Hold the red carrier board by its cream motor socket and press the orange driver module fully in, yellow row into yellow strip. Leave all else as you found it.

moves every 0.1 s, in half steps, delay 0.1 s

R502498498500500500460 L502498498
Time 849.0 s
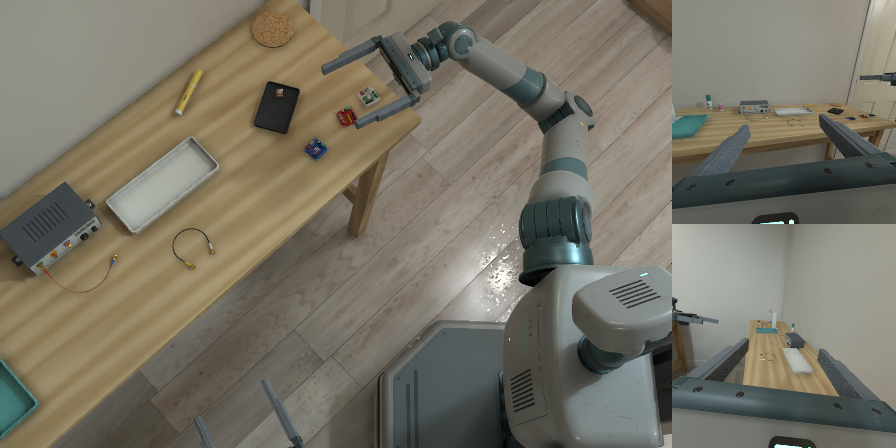C569 R533843447412507454454504589128e663880455 L482865302455507589587481545128e573908207

R503510506505500491460
R502530518513500474467
R504556534523502457500
R505582548532502442500
R508600555537502434500
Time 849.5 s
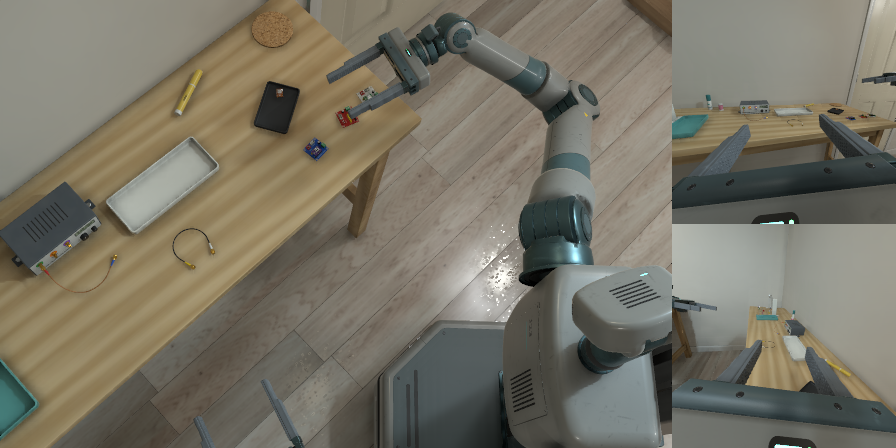C569 R533849450414523455455503589080e664874459 L482865302455507589587481545128e573908207

R511608559540502427500
R512610557540502425500e448398554
R514608555540504425500e431414548
R515606547533504438500e433448534
R512602537524502459500e458474519
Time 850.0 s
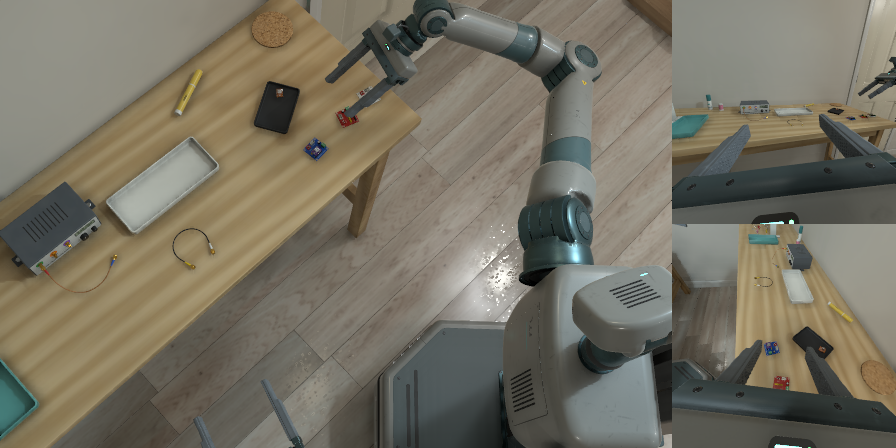C569 R535871462438572469457501590080e658852470 L482865302455507589587481545128e573908207

R509588523514502478500e483498506
R505570511
R504544504
R502524500
R502508498
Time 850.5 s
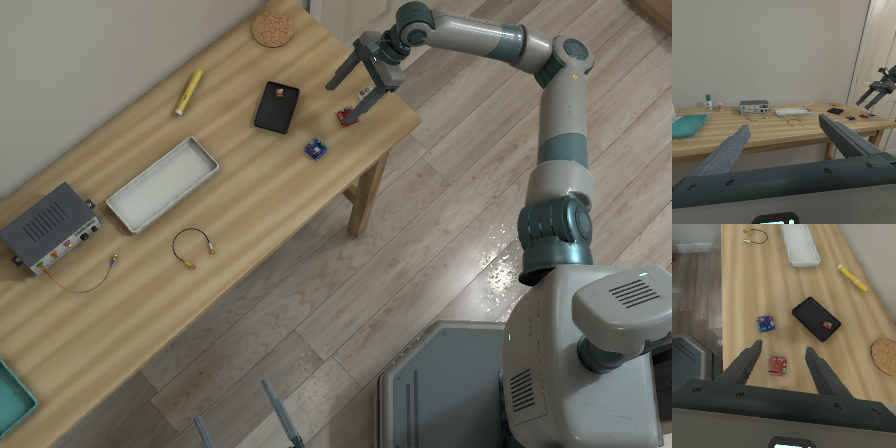C569 R536887466448582476458500591080e653850472 L482865302455507589587481545128e573908207

hold
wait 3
R504494498
hold
hold
hold
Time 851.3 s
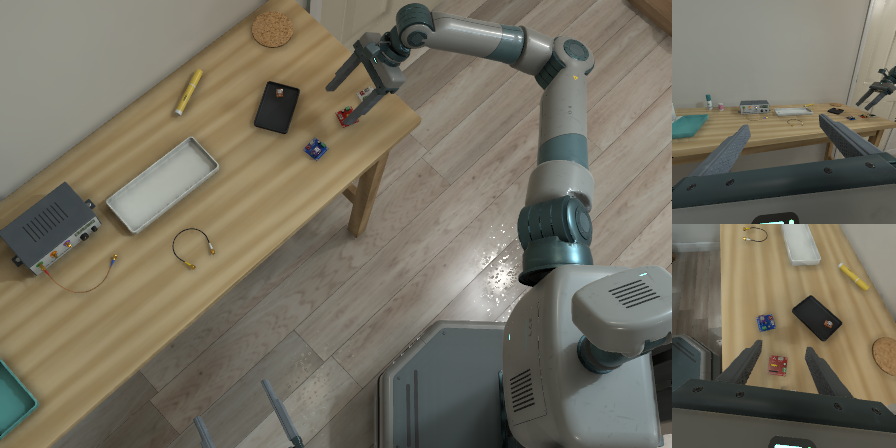C569 R536888466448582476458500591080e653851471 L482865302455507589587481545128e573908207

R502496498
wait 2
R502516496500500500460
R502536496500500500460
R504552496500500500460
R504554496500500500482
R504546498
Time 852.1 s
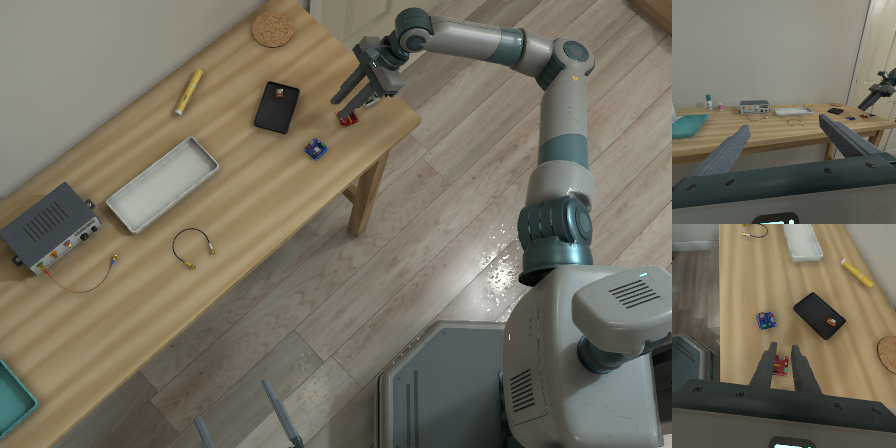C569 R536892465448582476458500591026e654852471 L482865302455507589587481545128e573908207

R502536498
R502522498
R502510498
hold
hold
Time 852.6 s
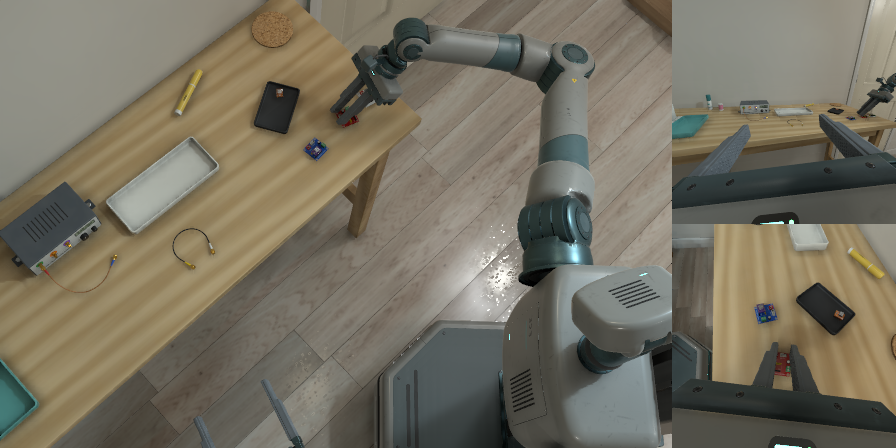C569 R536900465448582476458500591022e655853470 L482865302455507589587481545128e573908207

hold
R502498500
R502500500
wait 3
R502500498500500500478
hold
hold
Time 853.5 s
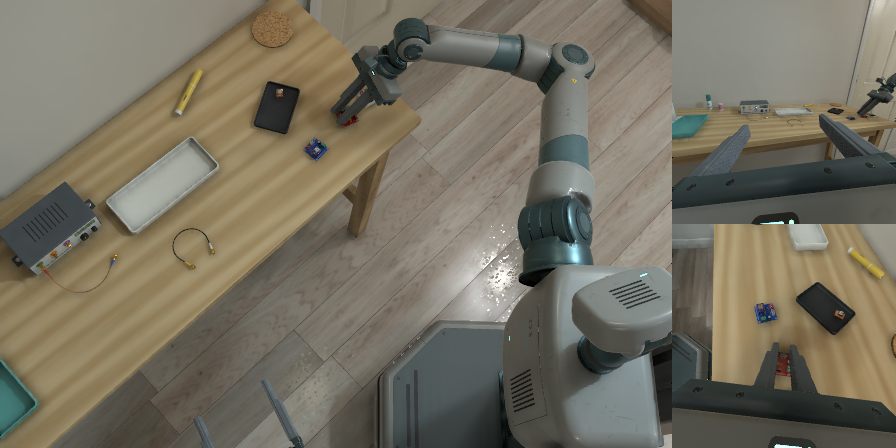C569 R536900465448582476458500591012e655854470 L482865302455507589587481545128e573908207

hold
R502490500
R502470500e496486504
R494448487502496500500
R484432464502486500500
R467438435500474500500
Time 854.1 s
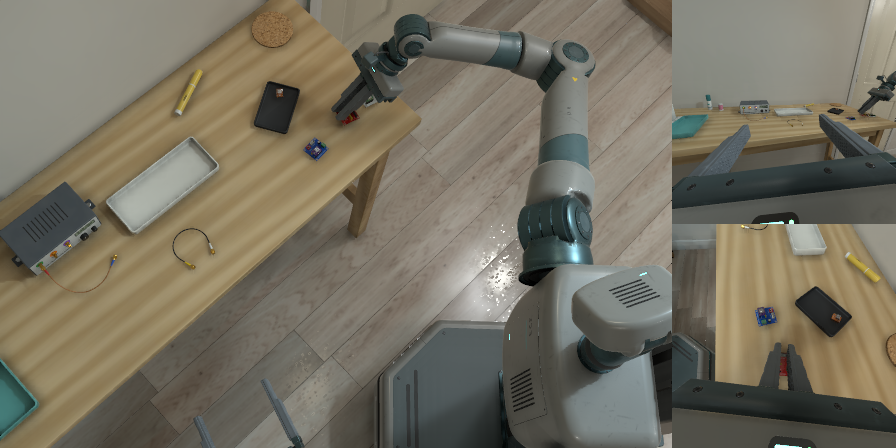C569 R536895465448582475457500590012e655852471 L482865303456507589587481545128e573908207

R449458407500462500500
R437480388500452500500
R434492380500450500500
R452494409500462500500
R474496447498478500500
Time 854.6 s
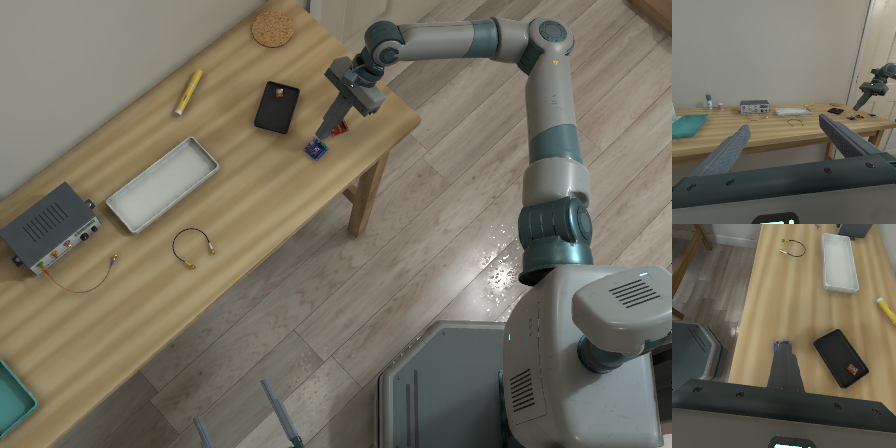C569 R525889446457582463434500575000e640841476 L481865302455507589587481545128e573908207

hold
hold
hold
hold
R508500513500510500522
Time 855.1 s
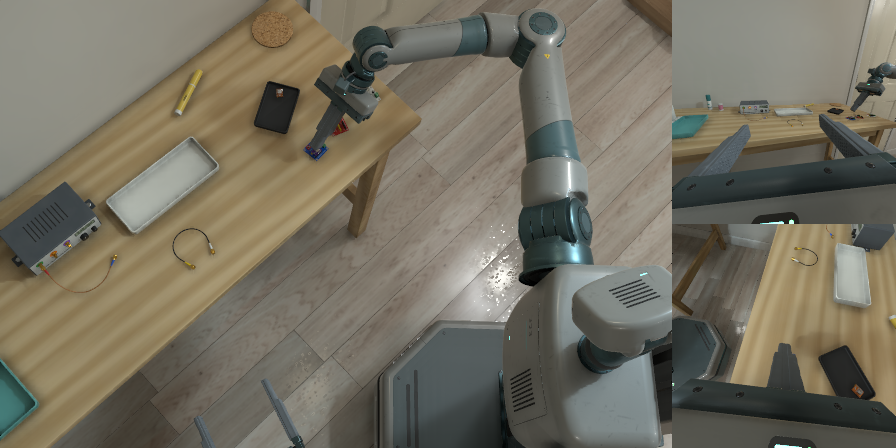C569 R523889441460582459429501571000e634835477 L482865303455507589587481545128e573908207

R516504532500520500500 L502498498
R529510559500534500500
R537514578500544500500
R539520584502548502500
R537528578502544502500
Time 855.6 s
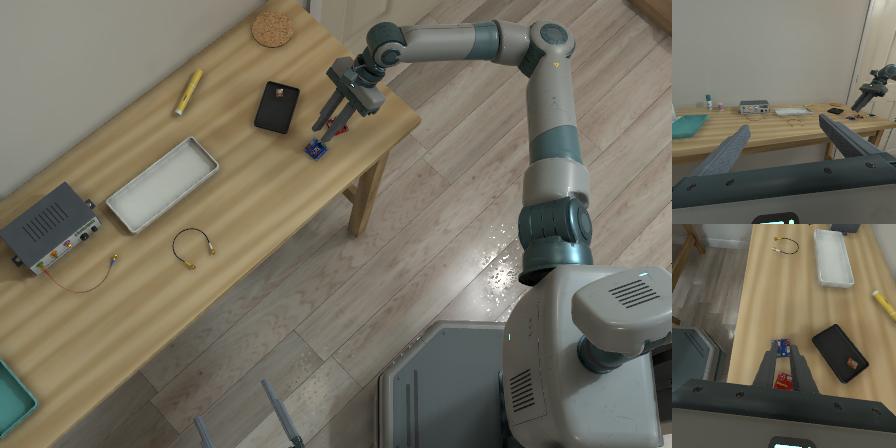C569 R527891451453582467444501583022e641843475 L482865302456507589587481545128e573908207

R526534553502532500500e543532485
R513538529e521510494
R505536509
R502530502
R502520500
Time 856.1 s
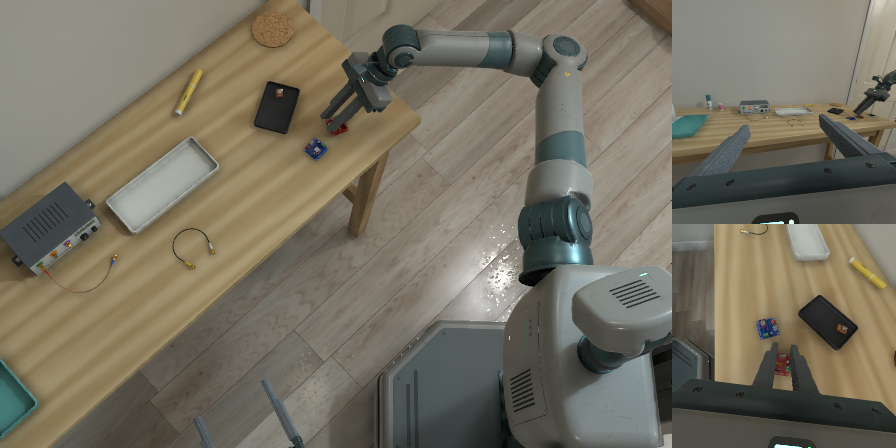C569 R530898460448582476459500591022e650850472 L482865302455507589587481545128e573908207

R504508498
hold
hold
R502500498
hold
R502500498500500500478
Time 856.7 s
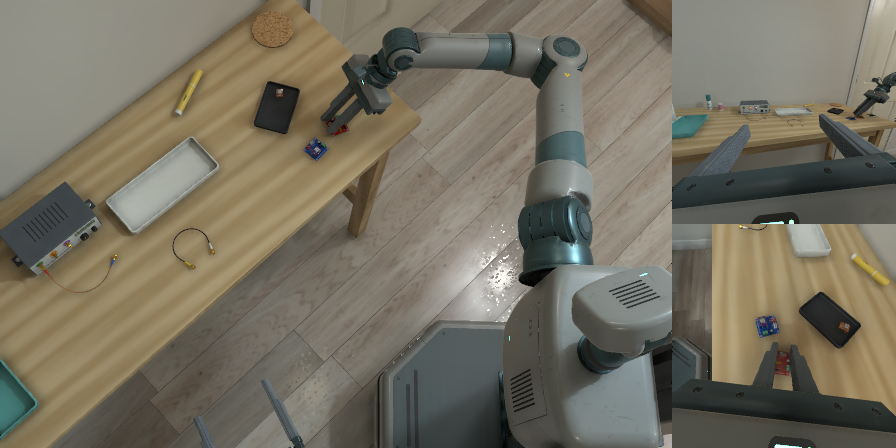C569 R530900460448582477459500591022e650850472 L482865302455507589587481545128e573908207

hold
hold
hold
R502492498
R502470498
R496448484500494500500
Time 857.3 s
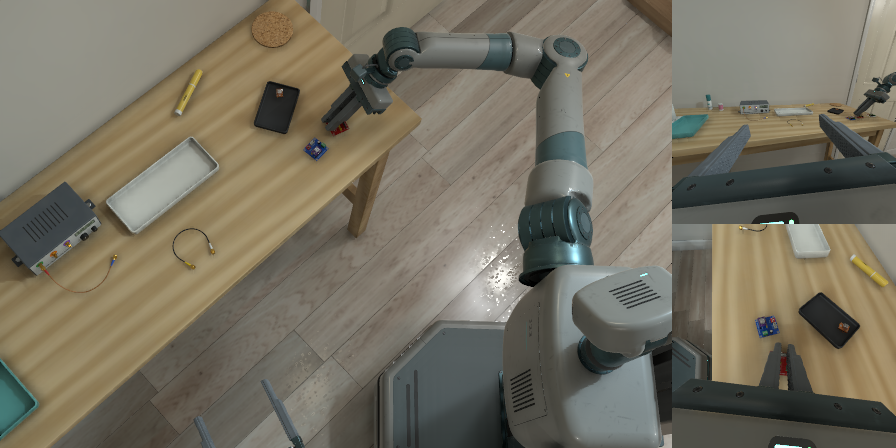C569 R530900460448582477459500591011e650850472 L482865302455507589587481545128e573908207

R481430460500482500500
R466438427500466500500
R448458397500452500500
R440480380500444500500
R437492370500440500500
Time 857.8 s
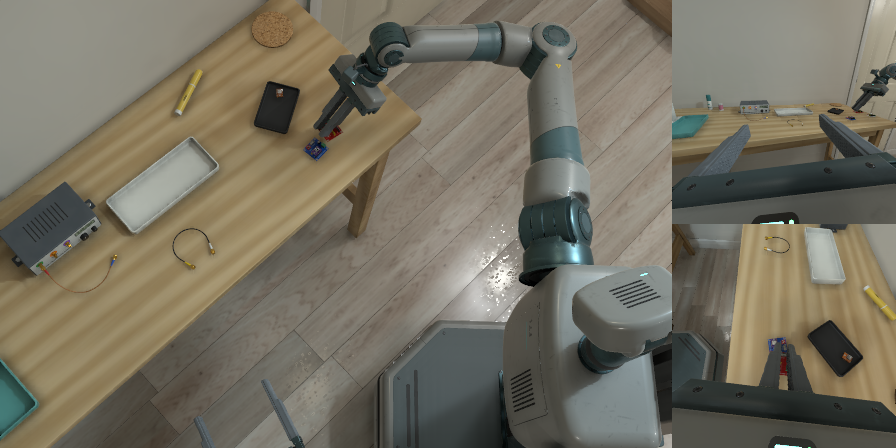C569 R524889449453582467443500582011e642844475 L482865302455507589587481545128e573908207

R437496370500438502500
R437496370498438502500e345348495
R440504374498438502500e337360478
R443516382498442500500e327386461
R453534405500454500500e350424458
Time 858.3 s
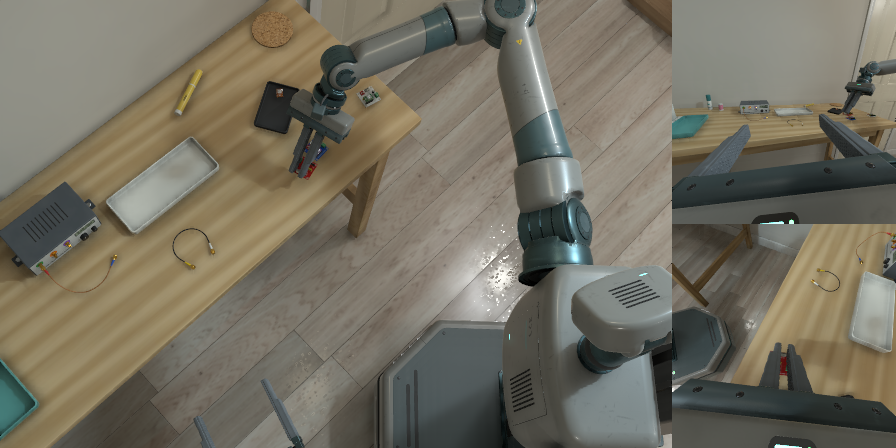C569 R511889423472582451413500550011e615816477 L482865303455507589587481545128e573908207

R471550439500472502500e396462467
R489554471e441488480
R499546490e469498489
R502530498e479498492
R502516500e483498494
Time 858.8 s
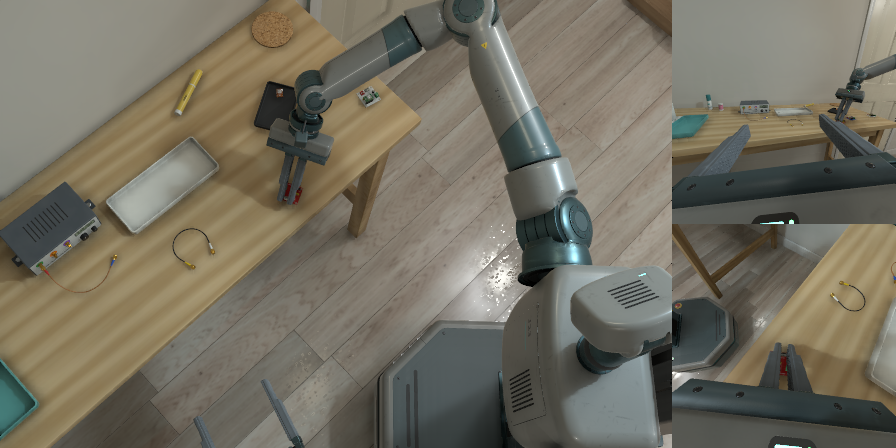C569 R506899413480582446406500535011e594806471 L482865302455507589587481545128e573908207

hold
hold
hold
R502502500500500500513
hold
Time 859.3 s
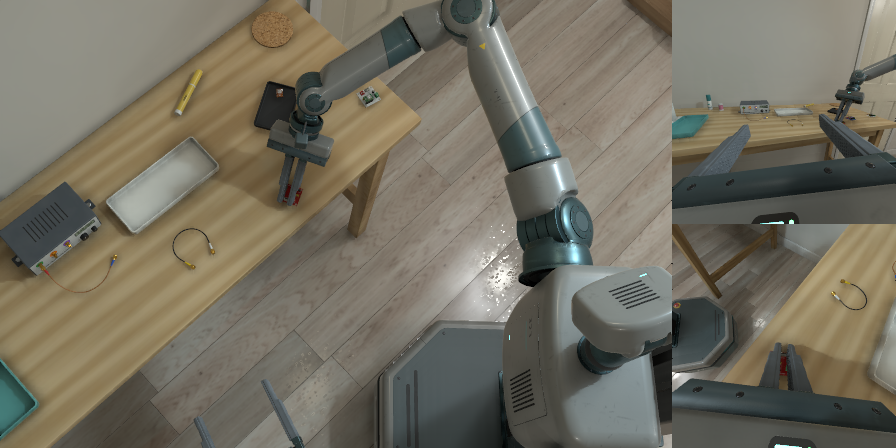C569 R506900413480582446406500535011e593806470 L482865302455507589587481545128e573908207

R502502498
hold
R502498498 L502498502500500500460
R502488498 L506500515498504500460
R502476498 L510500537494510503461
R502456500 L518502568490516503500
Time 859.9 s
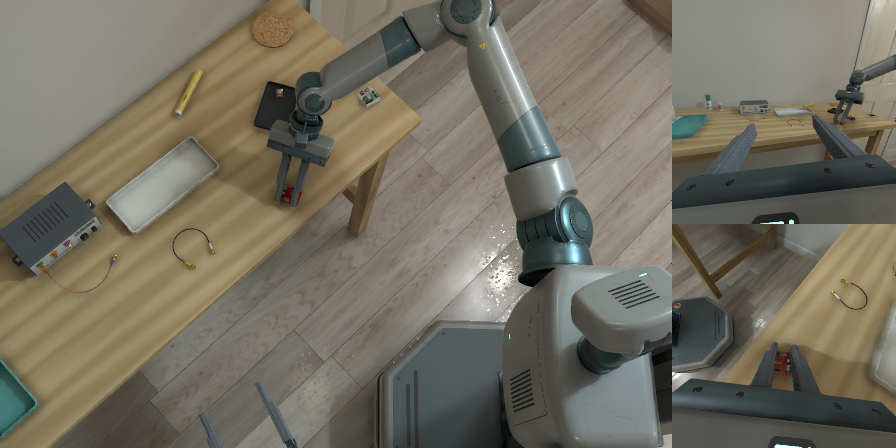C569 R506900413480582446406500535024e593806471 L482865303456507589587481545089e573908207

R501446506502502500536 L522502594489522505500
R499446524503512494500 L527506618485528506500
R499456546507524489500 L530506627485530506500
R498472571512534483500 L531508633483532506500
R496486587516542480500 L531510633483530506500
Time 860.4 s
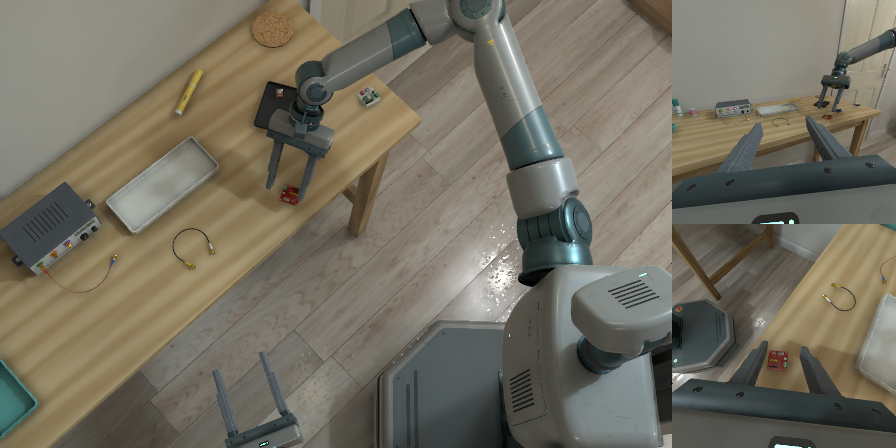C569 R506891416479583449408502540060e597802471 L486866322470514594594487532080e562905216

R496496595516546478500 L531510633483530506500e432470592
R497502599518548478500 L531512633483530506500
R497502599518548478500 L533514633483532506500
R497502601518548478500 L533516633481534506500
R497500601518548478500 L533518631481534508500
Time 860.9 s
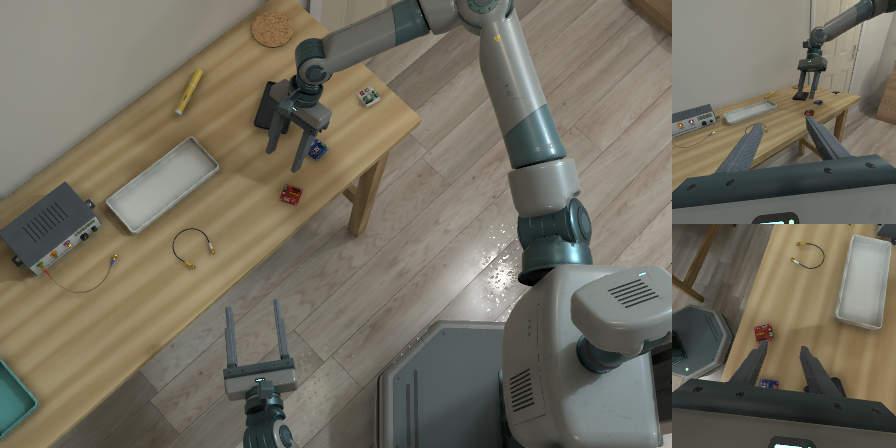C569 R505890435478591465426508567060e598796470 L491869350490524596599493512080e549898234

R499500601518548478500 L533518631481534508500
R499500601517548476500 L532520629481532508500
R501500599517548476500 L532520629481532506500e455436624
R501500599517548476500 L532522627481534506500e462428631
R501498597518548478500 L532526627479536506500e467418640
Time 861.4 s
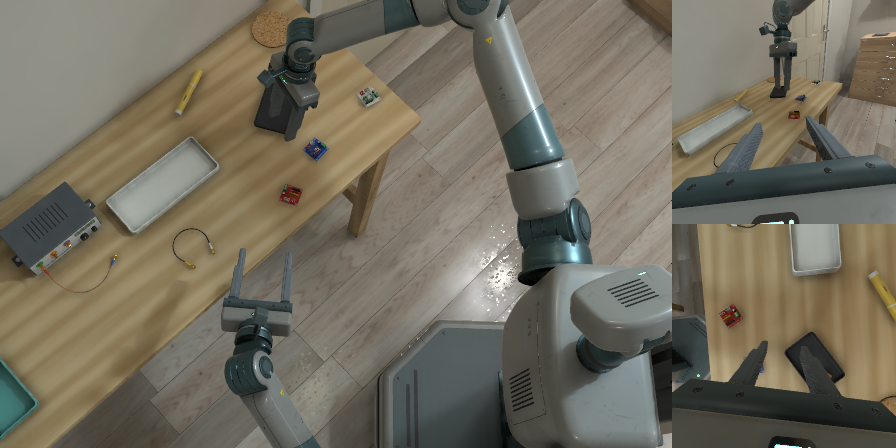C569 R504891456485597482454510588060e592788465 L498873378512537592599498488080e537887255

R502498592518546480500 L532528625481534508500e477414641
R503498582516542482500 L532536621483530508500e489418640
R502498570514534484500 L528546608489520505500e507444620
R502498556513528487500 L524556588
R502496540509520491500 L519556562
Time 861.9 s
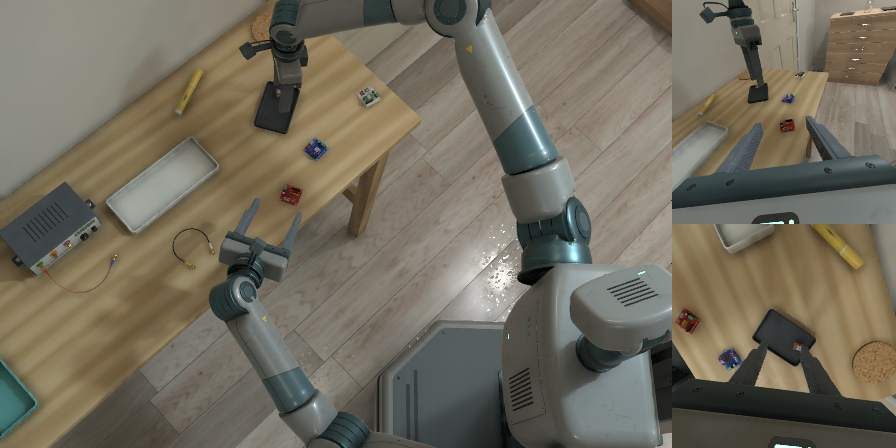C569 R504891475495600495485504599060e582785460 L504880403531549582594499465080e533872283

R503496524505514493500 L514548539
R503496512 L508530519
hold
R502496502502500500500
hold
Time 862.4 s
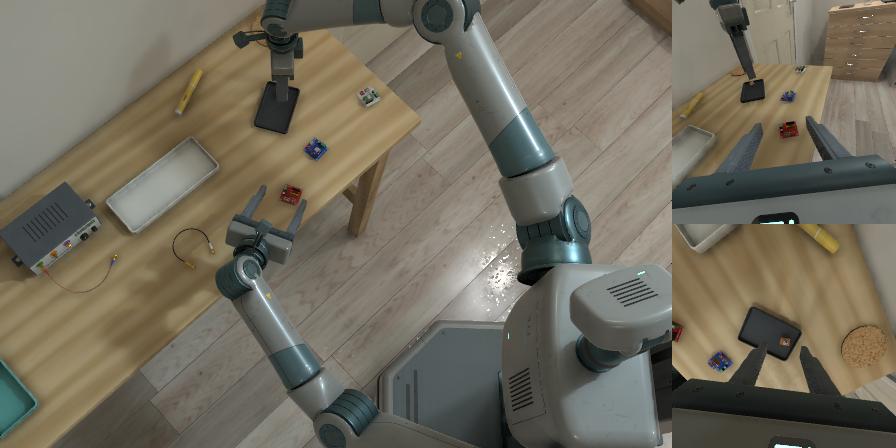C569 R504891481500600499495501600060e578786458 L506889413531550581593499464080e536872291

hold
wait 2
L504496496
L506494495
hold
L504496496
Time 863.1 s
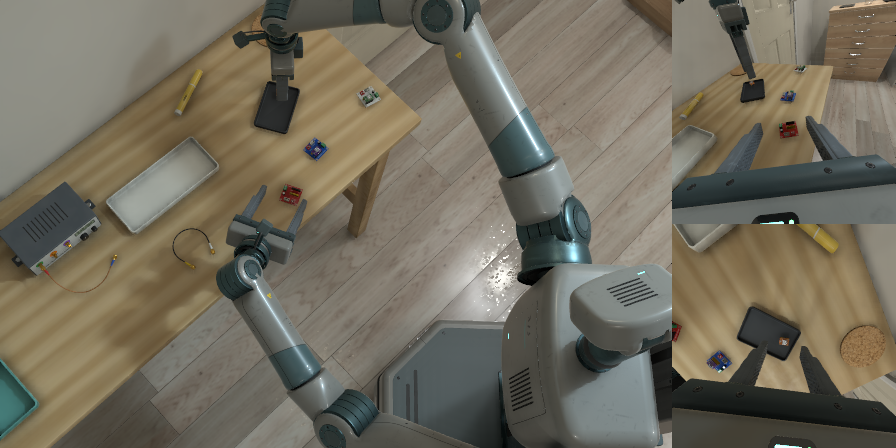C569 R504891481500600500495500600060e578786457 L506889412531550581594500465080e536872291

hold
hold
R504512498500500500460 L507512507500498500460
R504524498 L510526517500498500460
R504534498 L515538523500496500460
R502534500 L512540521500496502475
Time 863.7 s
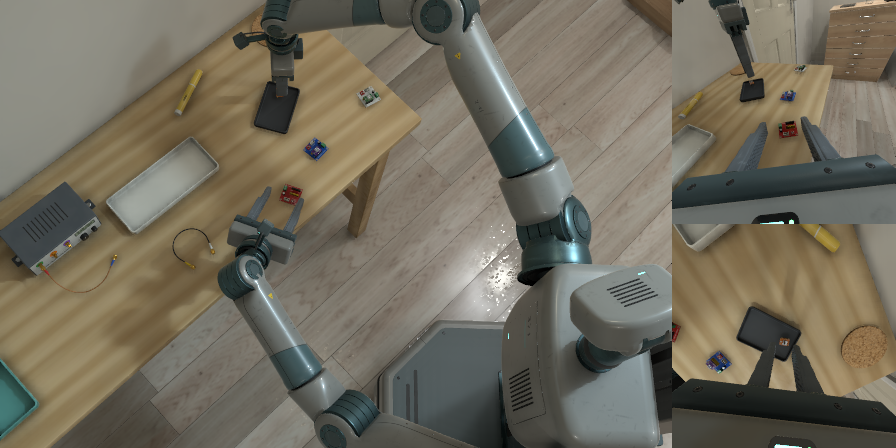C569 R504893481500600500495500600020e577787458 L507891413530550581594500465047e537873291

R502528500 L509538513
R502522498 L505530506
R502514498 L504520502
hold
hold
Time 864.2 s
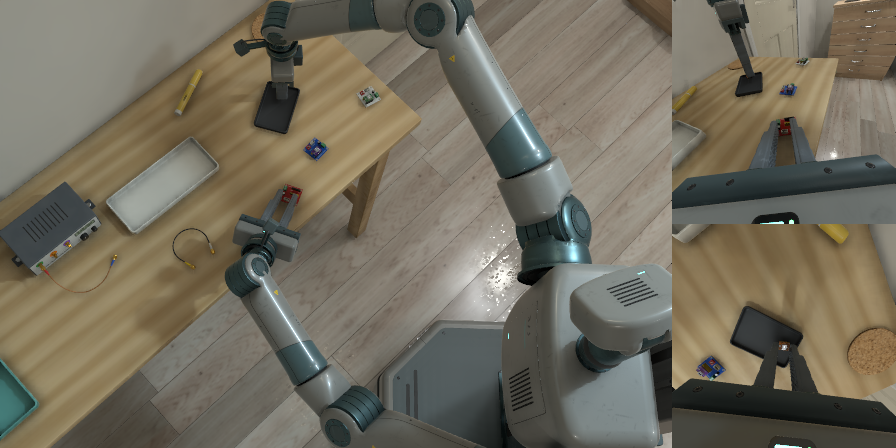C569 R504899481500600500495500600020e576790458 L508899416529550582594500467022e540876293

hold
R504498498502500500480 L502500498500500500478
hold
hold
R502496498
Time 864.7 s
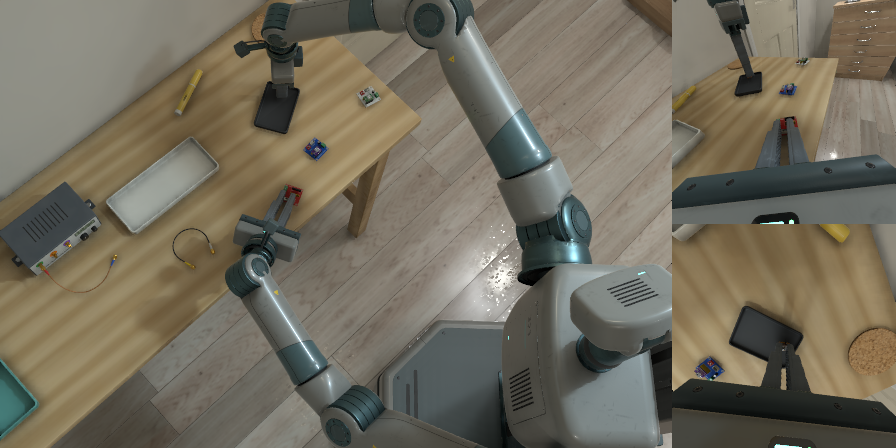C569 R504900481500600500495500600008e576790458 L508899417529550582594500467011e540876293

R502494498
R502476498
R501456494500498500500
R505442473500486500500
R510440447500472500500
R517456414500450500500
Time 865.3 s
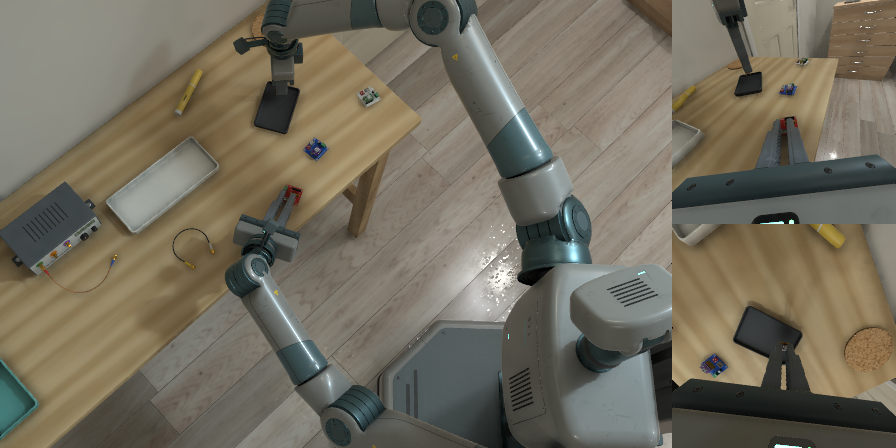C569 R504895480500600500493500600008e577787458 L508899417529550582594500467011e540876293

R522474387500434500500
R524490371500424500500
R523496363498420500500 L502500496498500500500
R525496362498420498500
R525496362498418498500
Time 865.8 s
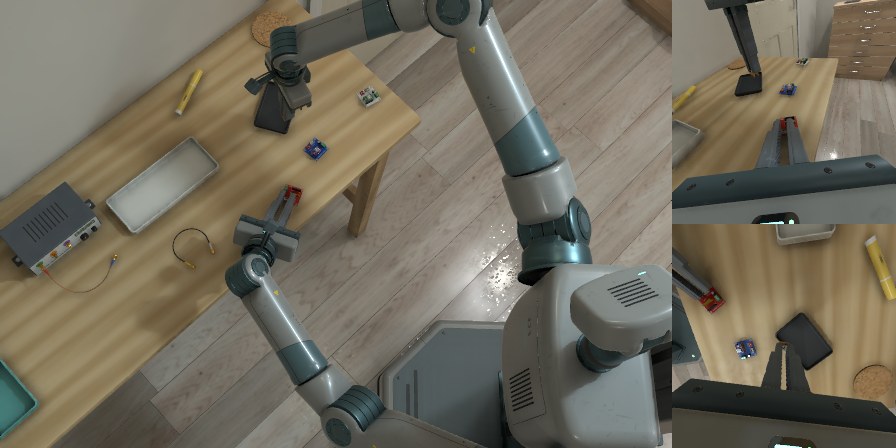C569 R508890459499600501451499587008e582779456 L508899417529550582594500467011e540876293

R525496362498418498500
R525500364498420500500
R521504377498430500500 L502500498
R514512394498444500500
R507522421498464500500
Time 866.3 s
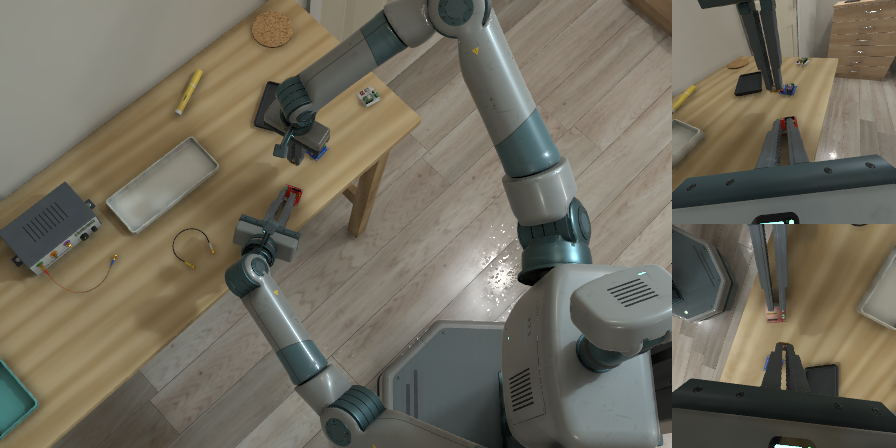C569 R512890432500600501412499548008e580774453 L508899416529550582594500467011e540876293

R500530448
R499528470
R498522486500500500500
hold
R502506498
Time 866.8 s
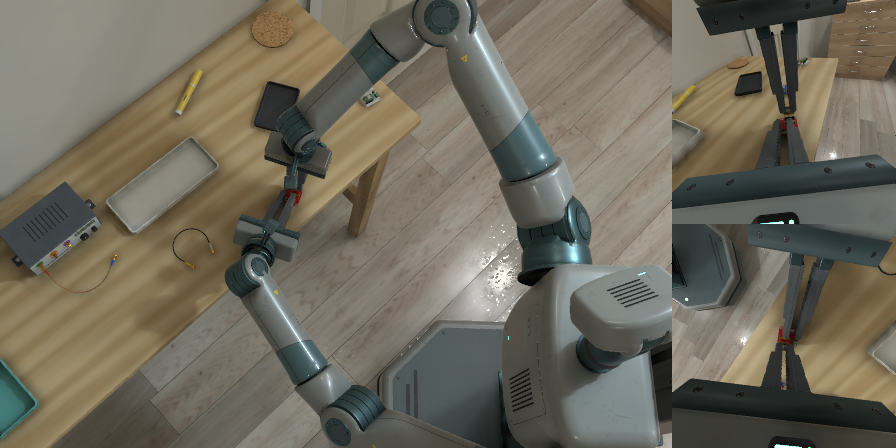C569 R513895421500600500406500533008e574775449 L508899416529550582594500467011e540875293

hold
hold
hold
R500498496500498500500
R499500494
R499502494
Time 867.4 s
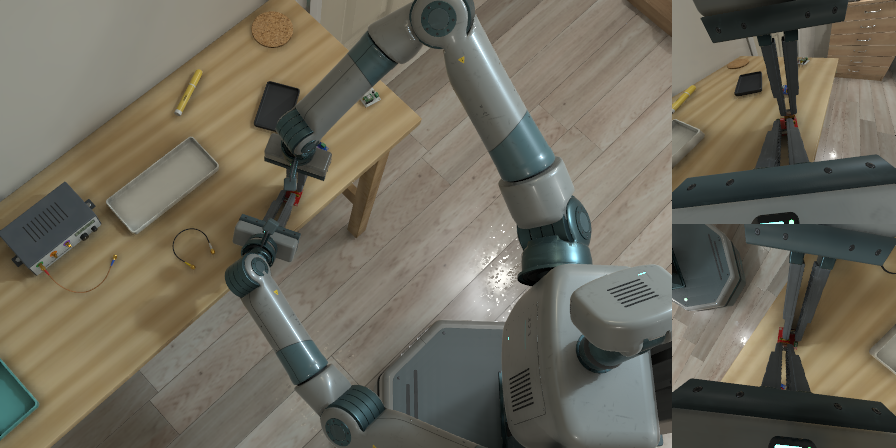C569 R513896421500600500406500534008e573775449 L508899417529550582594500467011e540875293

R500504496
R502504498
R502504498
R502504498
R502504498
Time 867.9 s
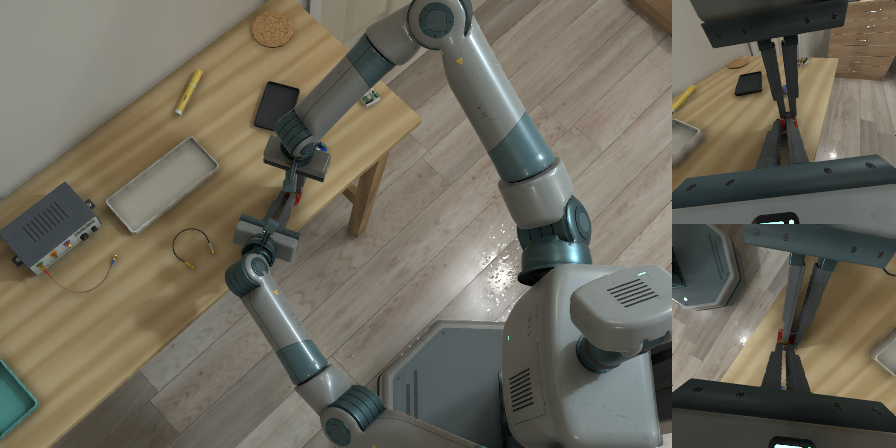C569 R512897420500600500406500533008e572776449 L508899417529550582594500467011e540875293

hold
hold
hold
R502504498
R502508498
R502510498
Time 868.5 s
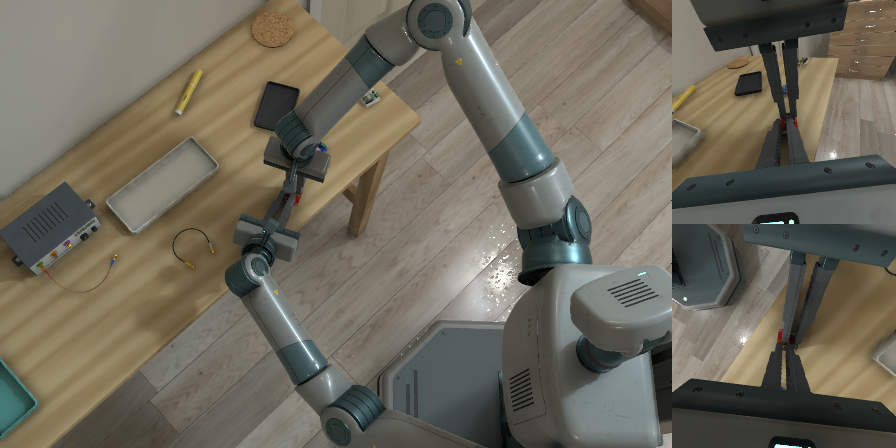C569 R512898420500600500406500533008e572776448 L508899416529550582594500467011e540875294

R502514498
R502516498
R502518498
R502520498
R502524498
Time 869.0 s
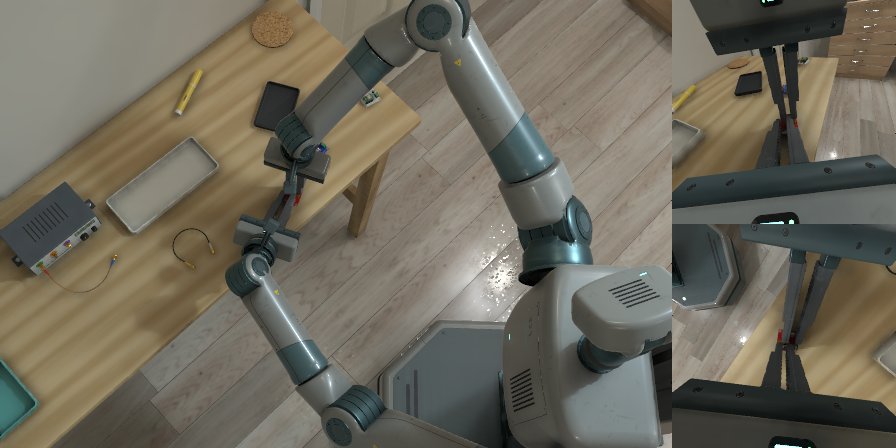C569 R512899420500600500406500533008e571776448 L508899416529550582594500467011e540875294

R502524498
R502526498
hold
hold
R502526500
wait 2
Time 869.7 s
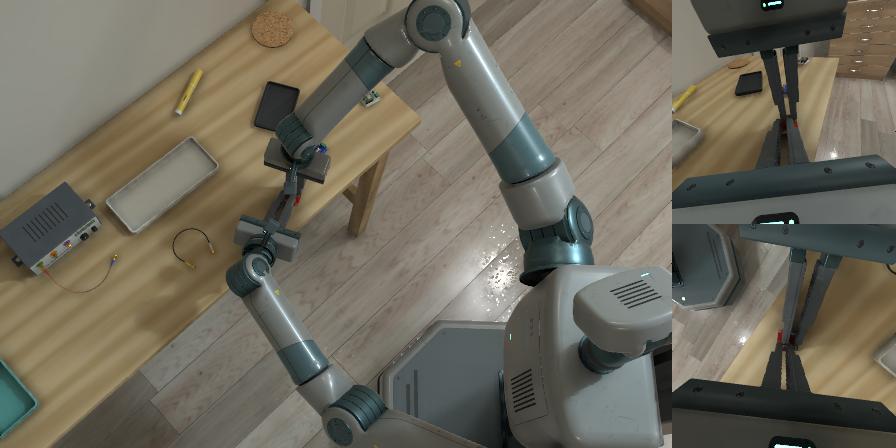C569 R512899420500600500406500533008e571777448 L508899416528550582594500467011e540875294

R502520500
R502512500
R502504498
R502498498
R502496498
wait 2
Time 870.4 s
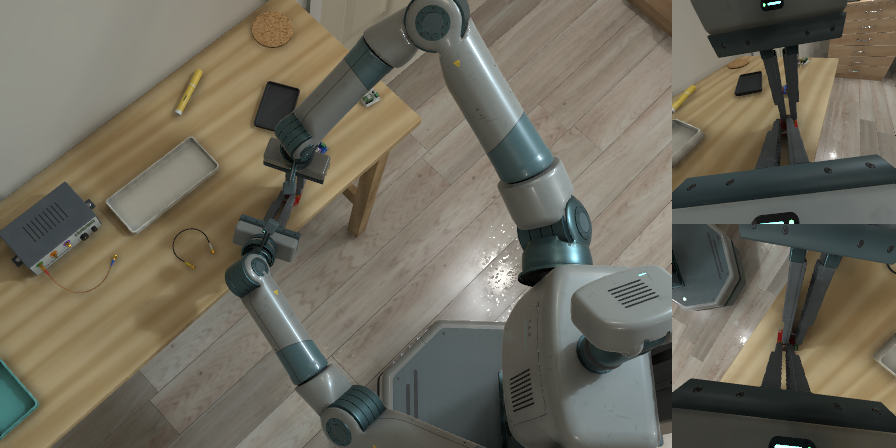C569 R512899420500600500406500533008e571777448 L508899416529550582594500467011e540875294

hold
R502498498
hold
hold
R502498498500500500512 L502500498500500500513
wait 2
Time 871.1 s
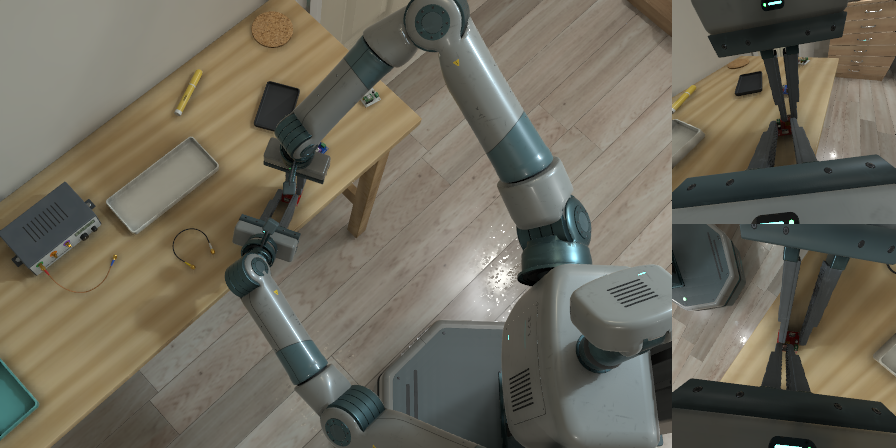C569 R512899420500600500406500533019e571777448 L508899417529550582594500467024e540875293

hold
R502488498 L501490490
R502474500 L496474478
R504452504500500500540 L490452463500500502536
R507434509 L484430449
R510422515 L481416438
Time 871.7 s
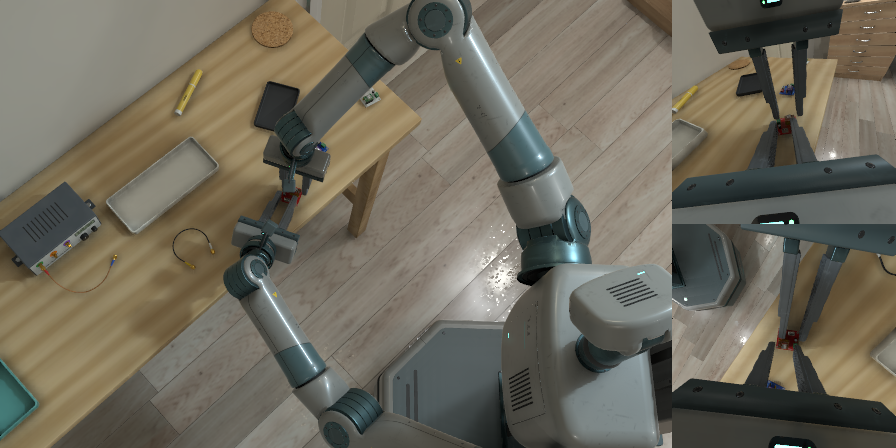C569 R512896421500600500406500533050e573775449 L507896414529550582594500467030e538875291

R510420519 L481406434e469474457
R510428519 L481412438e472474463
R508442515 L484428449
R507462509 L490452467
R505478506 L496474480
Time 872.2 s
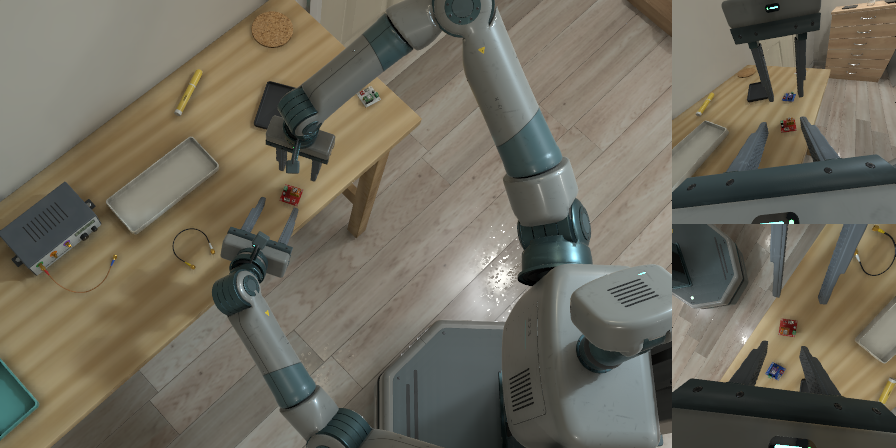C569 R514882424500600500406500533060e582770451 L503879402528550582594500467060e532871282

hold
hold
hold
hold
hold
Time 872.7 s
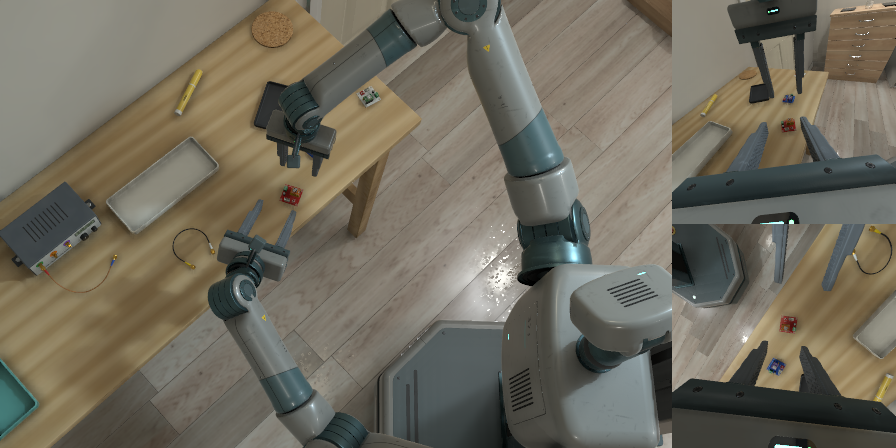C569 R514879425500600500406500533060e583769452 L502876400529550582594500467060e531870280

hold
hold
hold
hold
hold
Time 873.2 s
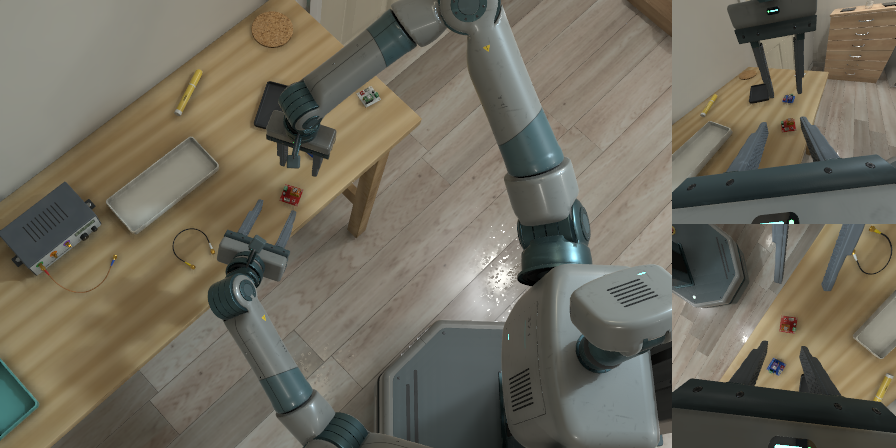C569 R514879425500600500406500533060e583769451 L502877400529550582594500467060e531870280

done
